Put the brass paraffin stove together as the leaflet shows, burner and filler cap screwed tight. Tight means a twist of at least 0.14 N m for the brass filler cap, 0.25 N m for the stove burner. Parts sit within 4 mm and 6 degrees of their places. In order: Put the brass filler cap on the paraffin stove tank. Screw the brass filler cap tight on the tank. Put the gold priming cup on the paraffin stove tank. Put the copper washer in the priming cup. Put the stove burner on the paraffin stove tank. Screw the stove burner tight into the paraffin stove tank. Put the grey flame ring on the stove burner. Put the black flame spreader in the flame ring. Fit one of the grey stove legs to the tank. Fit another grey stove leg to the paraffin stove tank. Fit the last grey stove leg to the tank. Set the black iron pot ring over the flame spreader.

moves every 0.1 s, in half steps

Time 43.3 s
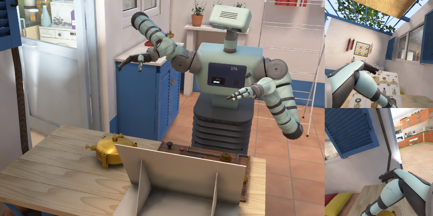C523 R470604586465545418409504541080t513490603i518589604m503590605e476566675 L576625564407535487503540591081t513510603i518411604m503411605e662678600

R501496503 L502498501
R506500501500498500500
R513504497499492502500 L501496503
R522508491497484501500
R531514487497478501500
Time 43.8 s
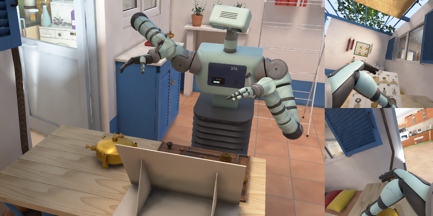C523 R474606584471544415406504534080t513490603i518589604m503590605e475567675 L576625564407535487503540591081t513510603i518411604m503411605e662677600

R538520483496472503500
R544524479496468503500
R546524478496466503500
R546524478495464502500
R546526478495464502500
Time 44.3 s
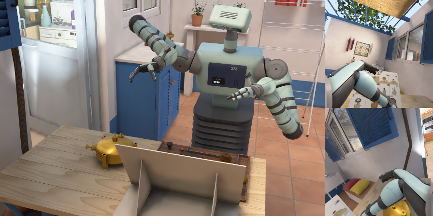C523 R486613577497540408400502504080t513490603i518589604m503590605e473570673 L576625564407535487503540591081t513510603i518411604m503411605e662677600

R547526477496466503500
R545524478496466503500
R541520480497468501500
R532516485497476501500e493512487
R522510491497482501500e494512490
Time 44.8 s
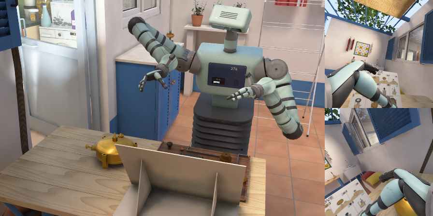C523 R497619571521538410403500478080t513490603i518589604m503590605e472572669 L576625564407535487503540591081t513510603i518411604m503411605e662677600

R513506495
R506500501500496500500
hold
hold
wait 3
R503494504
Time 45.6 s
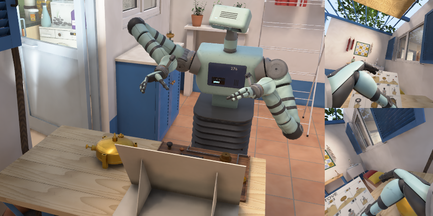C523 R498620571524538410403500475080t513490603i518589604m503590605e472573668 L575625564407535487503540591081t513510603i518411604m503411605e662677600

R503492504
hold
hold
hold
R504492502e513480497 L503492504e496498504
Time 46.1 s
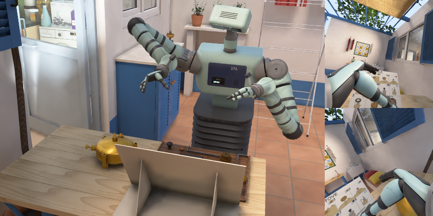C523 R498619571524538410403500475080t513490603i518589604m503590605e472573669 L575625564407535487503540591081t513510603i518411604m503411605e662677600

R503476504498500499500e538438496 L503476504e487488513
R504456506e563398495 L504458504497500501500e485472521
R504444506499500502500e577384494 L504446506e485460521
R502442505e567400495 L504444504e484456514
R501452503e534434495 L502452501e488458514
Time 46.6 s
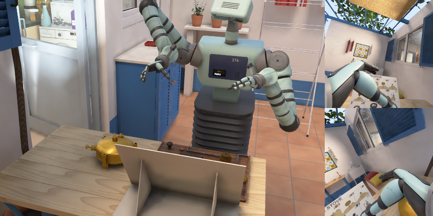C523 R499607572524536410403499474080t513490603i518589604m503590605e486549669 L576612565407535487502542591081t513510603i518411604m503411605e658670604

R498458499e509456496 L498460499e492460516
R499464497e501464494 L496464498e495462520
R498474499e499468488 L499474497e497466528
R502490501501500498500e498482486 L503490499503500499500e499482524
Re497496492
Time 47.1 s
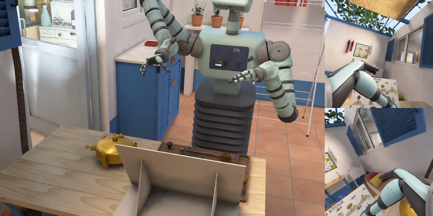C523 R498601571524537410403500474080t513490603i518589604m503590605e487540667 L576606564407535487503540591081t513510603i518411604m503411605e657660610

R502498501
hold
hold
hold
B501495498
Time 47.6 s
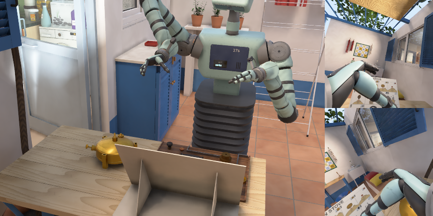C523 R498601571524537410403500475080t513490603i518589604m503590605e487540667 L576606564407535487503540592081t513510603i518411604m503411605e657661610

B503486495
R495498502500500500500 B506477492
B508468489
B510459485
B511451482
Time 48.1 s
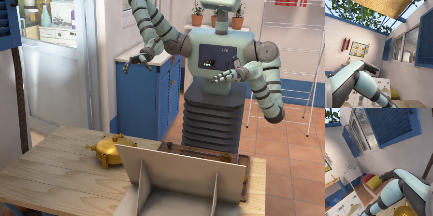C523 R476601575520537409402500479080t513490603i518589604m503590605e472540671 L554606565407535491507540591081t513510603i518411604m503411605e639661608

B513445481
R499496506 B514441479
B514437477
B514434477
B515434477
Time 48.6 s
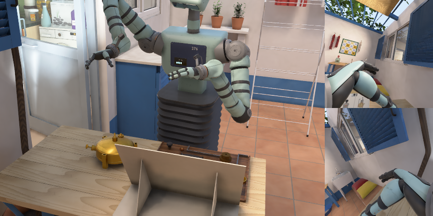C523 R434601588512537408401500487080t513490603i518589604m503590605e438540684 L510606571406535499514540590081t513510603i518411604m503411605e600661607

B515435477
B514437477
B514441479
B513447481
B511453483
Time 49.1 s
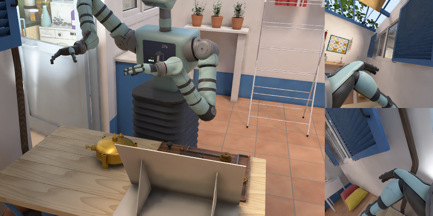C523 R393601604505537407400501495080t513490603i518589604m503590605e405540699 L467606581407536506522540589081t513510603i518411604m503411605e560661609

B509460486
B507469489
B505479492
B503488496
hold
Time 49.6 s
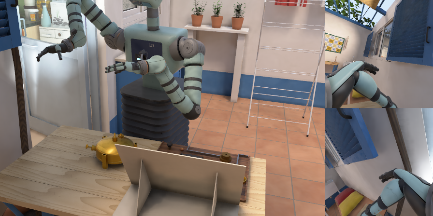C523 R378601611502537407400500498080t513490603i518589604m503590605e391540706 L452606585407536509524540588081t513510603i518411604m503411605e542661611

hold
hold
hold
hold
hold
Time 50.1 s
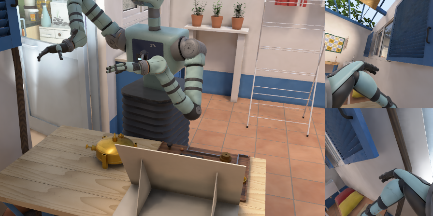C523 R379601610502537407400500498080t513490603i518589604m503590605e390540706 L452606585407535509524540588081t513510603i518411604m503411605e542661611

hold
hold
hold
hold
hold
hold
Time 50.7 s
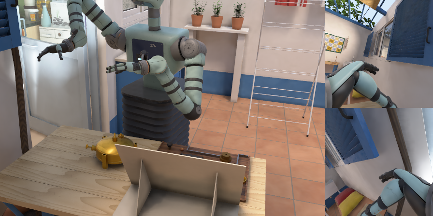C523 R379601610502537407400500498080t513490603i518589604m503590605e390540706 L453606585407535509524540588081t513510603i518411604m503411605e542661611

Li501500500m501500500
Li502500500m502500500
hold
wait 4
L509508496500500496500t500496501i500508501m500505500
L517524488499500488500t500490501i500513501m500511500
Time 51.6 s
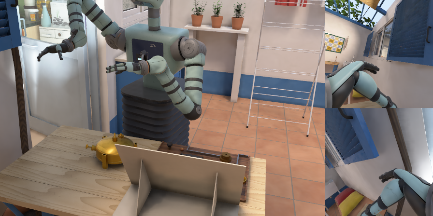C523 R379601610502537407400500498080t513490603i518589604m503590605e390540706 L453607585407537509525540588081t513510604i520413605m505412605e543661610

L529544481497500479500t500489501i500514501m500512500
L540560473499498470500t500487500i500511500m500512500
L546572467499498466500t500489500i500509500m500512500
L549578464498500463500t500491500i500503500m500505500
L550578462496500462500i500503500m500505500
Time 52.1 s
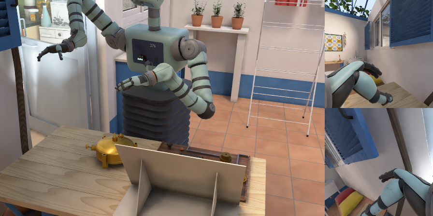C523 R379601610502537407400500498080t513490603i518589604m503590605e390540706 L464626576421560508534534588050t513492605i520431606m505429605e560657609

L550578462496498462500t500496500m500502500
L551578461497498461500t501485498i500509499m500508498
L551576461497500461500t500497500i500502500m500502500
L553576461497500461500t500502500i500499500
L551576461496498462500
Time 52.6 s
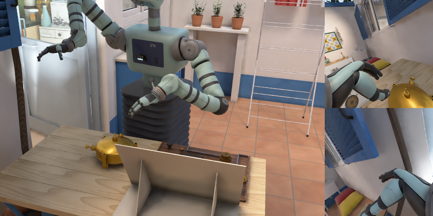C523 R379601610502537407400500498080t513490603i518589604m503590605e390540706 L478649565447585505544522587038t513485604i520434605m505434605e574651607

L548578461498498463500
L547580463499498462500m500499500
L544582466497498461500e501498498
L540584469496498462500
L537582471497498465500
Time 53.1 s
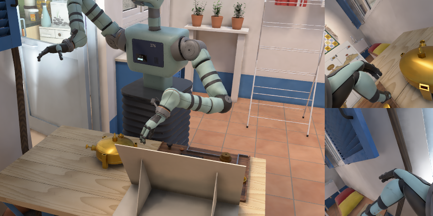C523 R379601610502537407400500498080t513490603i518589604m503590605e390540706 L491673554480598502548508587043t513488604i520433605m505432605e576648607

L533574474496500467500
L525554481497500474500
L516532490499498484500
L508514497
L503502499499500497500
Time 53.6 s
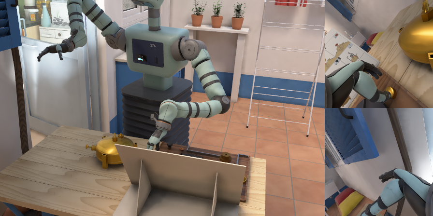C523 R379601610502537407400500498080t513490603i518589604m503590605e390540706 L498687549500600501548499588043t513488604i520433605m505432605e574649606

hold
hold
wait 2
L501494503
hold
L501494503
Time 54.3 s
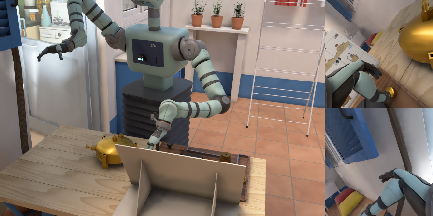C523 R379601610502537407400500498080t513490603i518589604m503590605e390540706 L498686549500600501549499587043t513488604i520433605m505432605e574649606

hold
hold
hold
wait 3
L508506502
L515518501
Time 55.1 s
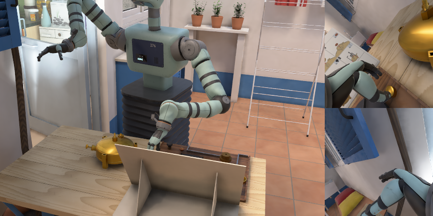C523 R379601610502537407400500498080t513490603i518589604m503590605e390540706 L499687549500600500548499587043t513488604i520433605m505432605e574649606

L517528502
L512536504
L505532503
L501524503
L501516503
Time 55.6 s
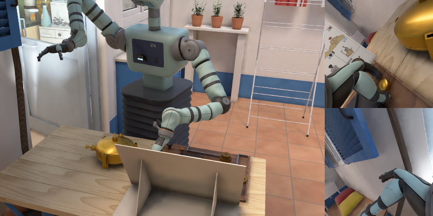C523 R379601610502537407400500498080t513490603i518589604m503590605e390540706 L501696549500600501548499587043t513488604i520433605m505432605e575651609

L501508503
L500502500
hold
hold
hold
R504502506499506488500e492508503 L500494504
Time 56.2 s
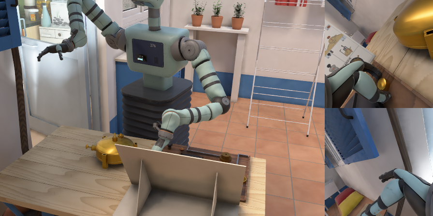C523 R379601610502537407400500498080t513490603i518589604m503590605e390540706 L501697549500600501549499587043t513488604i520433605m505432605e575651609

R508506511500512478500e485514508 L499492506
R511510514500514473500e481516511 L500492504
R511510514499514470500e482516509
R511510514500514469500e484516510
R511510514500514469500e484516510
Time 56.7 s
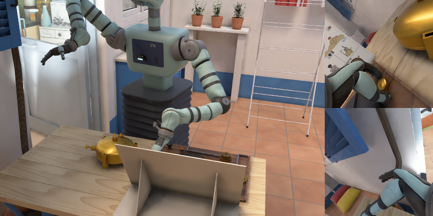C523 R381604613500536407404526511080t513490603i518589604m503590605e386544709 L501696550500600501548499587043t513488604i520433605m505432605e575651609

R511510514499514470500e482518509
R511510514500516469500e485518508
R513510515500516469500e492510507
R513510515500514469500
R511510514500514469500
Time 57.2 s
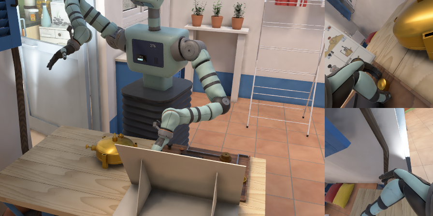C523 R384608617497536407418553523080t513490603i518589604m503590605e383548712 L501696550500600501548499587043t513488604i520433605m505432605e575651609

R511510514500514469500
R512510512499514470500
R512510512499516470500
R511510514500516469500
R511508514500514469500
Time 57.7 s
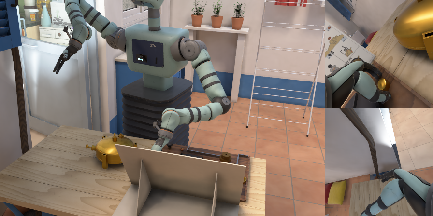C523 R387611620494537407441574533080t513490603i518589604m503590605e383548714 L501696550500600501548499587043t513488604i520433605m505432605e575651609

R511510514500514469500
R511510514500516469500
R511510514500514469500
R511510514501514471500
R511510514501514471500
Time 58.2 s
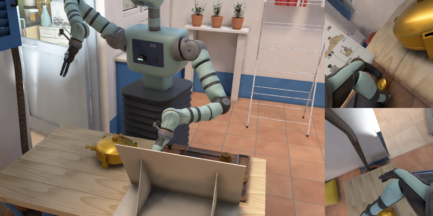C523 R390615623491538408471587539080t513490603i518589604m503590605e381551717 L501696550500600501548499587043t513488604i520433605m505432605e575651609

R510508512499512475500
R505504507501506485500
R503500504500502496500
hold
hold
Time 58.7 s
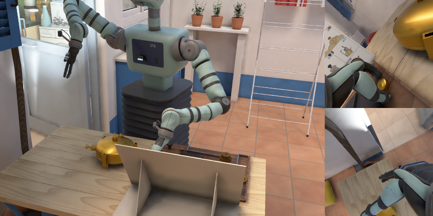C523 R391616625491539408484590540080t513490603i518589604m503590605e380552719 L501696550500600501548499587043t513488604i520433605m505432605e575651609

R501496503
hold
hold
R500498504499500497500e492510503
R498498508496502494500e488518512
R494500513493504492500e488522521
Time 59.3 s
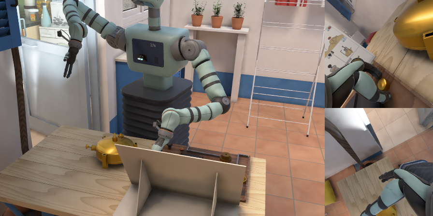C523 R390616625491537408487591538080t513490603i518589604m503590605e379554720 L501696550500600501549499587043t513488604i520433605m505432605e575651609

R490502515490504488500e487530531
R488502519488506483500e482544540
R488500523486508479500
R486502529482510478500
R484504532478512476500
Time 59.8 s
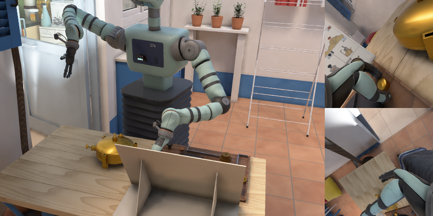C523 R387617631489526404506597525080t513490603i518589604m503590605e374567733 L501696550500600501549499587043t513488604i520433605m505432605e575651609

R482504536478514473500
R482504540475518470500
R479512543472532457500
R480528541477554428500
R487542531486570402500e519576538
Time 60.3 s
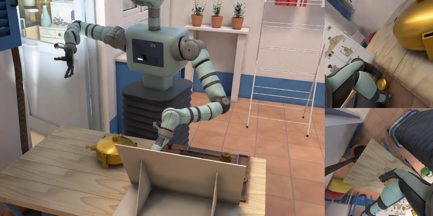C523 R380622642464515408555583492080t513490603i518589604m503590605e377592754 L501696550500600500548499587043t513488604i520433605m505432605e575651609

R500548518497572389500e512566517
R513550509503568386500e504554504
R524550505506564385500e505554498
R534546504510562382500e506554496
R545542500513560379500e506556492
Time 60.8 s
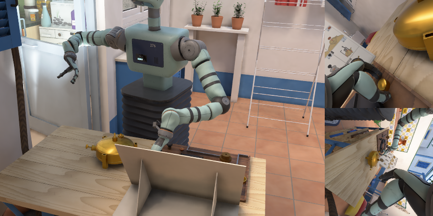C523 R386638645459568439582498443080t513490603i518589604m503590605e380608756 L501696550500600501549499587043t513488604i520433605m505432605e575651609

R553536493516556378500e504554487
R558528486518552379500e504550482
R563520482522548379500e504552482
R563510480525542383500e506552479
R562504479525536387500e509550478
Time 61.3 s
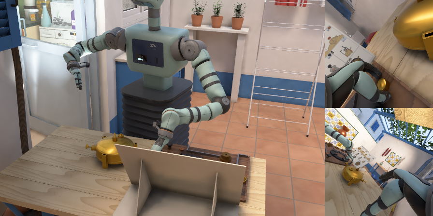C523 R404645640531586459511454412080t513490603i518589604m503590605e381623751 L501696550500600501548499587043t513488604i520433605m505432605e575651609

R560498478527532393500e509548478
R556492477528528398500e506544474
R550488476529522405500e507540472
R545490478529518414500e508536475
R539490479528514422500e507532477
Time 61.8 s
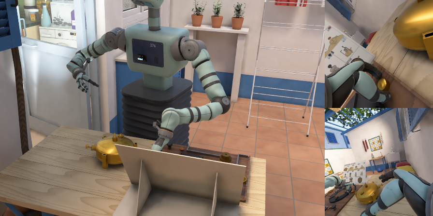C523 R419643633584541463463494407080t513490603i518589604m503590605e383634744 L501696550500600501548499587043t513488604i520433605m505432605e575651609

R536488482525510432500e506528479
R530488484523508440500e505522480
R524492487520506452500e504518482
R518492491517504462500e503516486
R514494494513502473500e503512490
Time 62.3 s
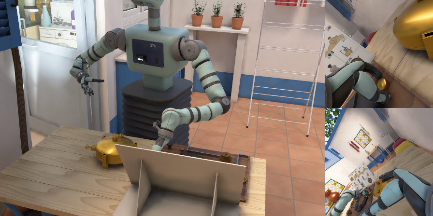C523 R426640629593504462463530412080t513490603i518589604m503590605e384640739 L501696550500600501548499587043t513488604i520433605m505432605e575651609

R511494496508502484500
R505496498504502493500
hold
R501498503500500500500
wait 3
Rt500502501i500498501m500497500 Lt500497500i500503500m500503500
Rt500508501i500492501m500492500 Lt500495500i500505500m500505500
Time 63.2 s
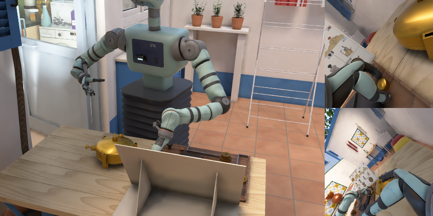C523 R427639629592500462464534413080t513490603i518589604m503589605e385641738 L501696550500600501548499587043t513488604i520433605m505433605e575651609

Rt500511501i500489501m500488500 Lm500505500
Rt500512500i500488500m500488500 Lt500496500i500505500m500505500
Rt500512500i500489500m500488500 Lt500496500i500505500m500505500
Rt500502500i500499500m500499500 Lt500496500i500505500m500505500
Rt500507500i500496500m500497500 Lt500496500i500505500m500505500
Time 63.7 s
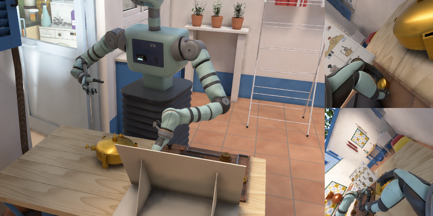C523 R427639629592500462464534413055t513505605i518573606m504573605e385641738 L501696550500600501548499587028t513482605i520441605m505441605e575651609

Rt500504500i500498500m500498500 Lt500496500i500505500m500505500
Rt500505500i500496500m500495500 Lt500496500i500506500m500505500
Rt499500500i500500499m500498500 Lt500499500i500501500m500501500
Rt500506500i500496500m500498500 Lt500493499i500503499m500503499
Rt500501500i500498500m500498500 Lt501486496i499505498m500505497
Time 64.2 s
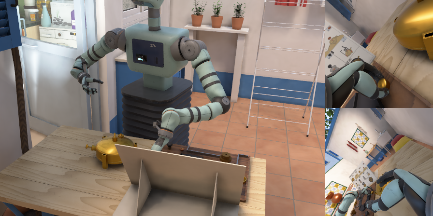C523 R427639629592500462464534413048t512510605i518570605m504571605e385641738 L501696550500600501548499587023t513480605i520445606m505444606e575651609

Rt500504500i500496500 Lt501482495i499508498m500507497
Rt500499500i500499500m500498500 Lt501484495i499507498
R502498501 Lt501484495i499509497m500509497
R504508493498502504500i500501500 L502492501
R505520485498506508500 L502486501
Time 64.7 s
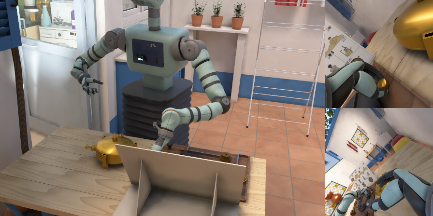C523 R427640628592500461463533413044t513511605i518568605m504568605e385642738 L501696550500600501548499587020t513478604i520446605m506445605e575651609

R508540470498512513500 L499468502
R513554455497518519500e543560468 L498448504
R519556440497520523500e568582453 L491428509
R519554431499522524500e586586444 L484414514502498501500
R520554429498524526500 L474410521503496499500
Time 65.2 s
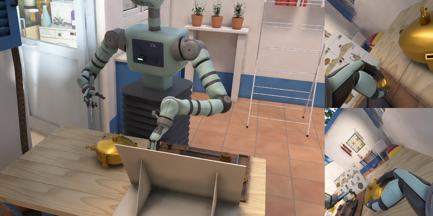C523 R430655613584515447445524420045t513511605i518568605m504568605e398658727 L499681552500600501548500588020t513478604i520446605m506445605e576648605

R520558434498524526500 L467410526504496497500
R516570445498524526500 L459418533503496499500
R513582460498524526500 L449432539503494499500
R512584472499522524500 L438454548501492498500
R509578478498520521500 L429474557501492498500
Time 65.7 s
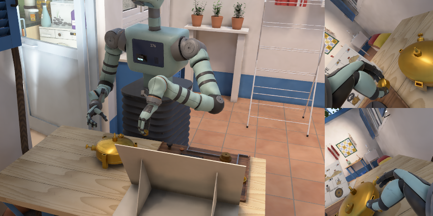C523 R434675599566531431426507433045t513511605i518568605m504568605e424671718 L486662561501600502543498590020t513478604i520446605m506445605e563646597

R505558485498514517500 L423492560500492500500
R504536491499510511500 L421504561497492501500
R502518496 L423514560497492501500
R500504500501502503500 L431520557499492502500
R501498503 L446526545499492502500
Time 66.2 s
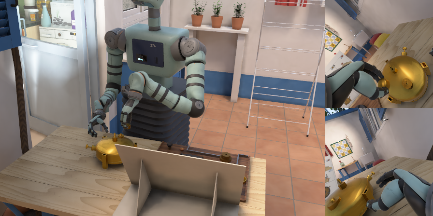C523 R434685596557536426421500439045t513511605i518568605m504568605e433672716 L466665577500600501535499593020t513478604i520446605m506445605e542652599

L462528532497494501500t502483495m499508497
L479524521
L491514509
L499504502
hold
